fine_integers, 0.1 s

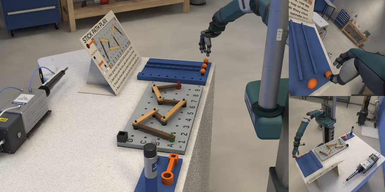R 772 274 980, 0 0 -100, 94 34 0, 32, tips 15 24 124, 24 70 125, 6 70 125. Base. Camera -1090 468 1774, 87 6 -49, 5 -100 -4
77154,27363,97961,-18020,-25702,64,3153,1519,2358,12421,2376,7012,12512,642,7011,12497,0,0,0

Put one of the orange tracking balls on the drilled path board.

77312,27244,96944,-18048,-25715,-35,3191,1537,2329,12397,2448,7040,12512,636,6982,12499,-4,0,3
